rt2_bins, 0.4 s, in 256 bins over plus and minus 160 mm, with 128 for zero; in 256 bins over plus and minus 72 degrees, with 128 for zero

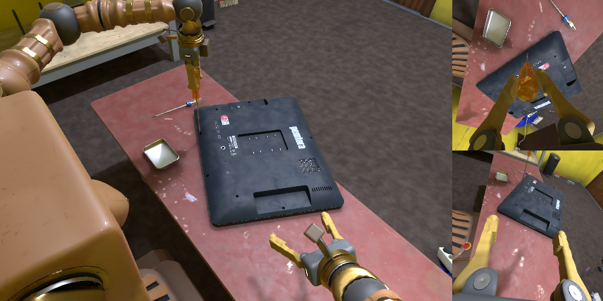R 434 -180 220, 27 84 -47, 96 -25 9, 100. L 522 337 246, 1 0 -100, 71 71 1, 31. Camera 111 -383 846, 39 55 -74, 81 -59 -1

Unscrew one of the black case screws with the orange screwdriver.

0 128 128 128 128 128 128 0 128 128 130 128 128 57 199
